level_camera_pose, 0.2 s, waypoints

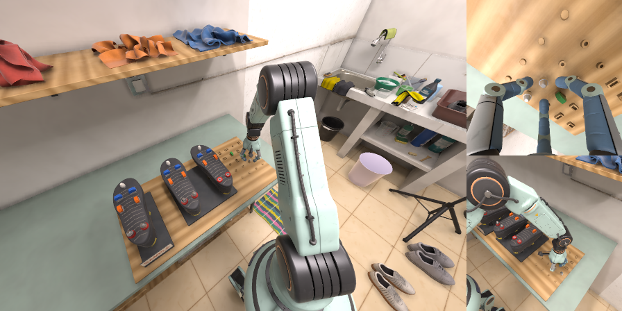R 95 659 572, 0 100 0, -79 0 61, 43, tips 0 -29 147, 25 15 147, -26 14 146. Base. Camera 714, 0 75 67, 100 0 0
R524665393500600500421500561043t500500500i500500500m500500500 B500500500

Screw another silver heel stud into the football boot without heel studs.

R524668393500600500421500561033t500505500i496497500m504498500
